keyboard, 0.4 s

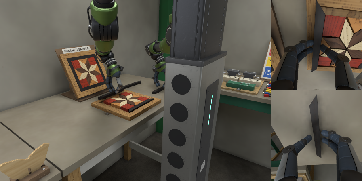R 161 385 1190, 0 100 0, -78 0 62, 25, tips 0 -21 146, 12 21 147, -12 21 147. L -125 371 1041, 1 100 0, 78 -1 -62, 15, tips 0 16 145, 12 -16 146, -12 -16 146. Base. Camera 426, 0 34 94, 100 1 0

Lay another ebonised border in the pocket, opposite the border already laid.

R> f2 z5 thumb 0 -3 0 index 0 3 0 middle 0 3 0 L> a1 f5 k1 j1 x15
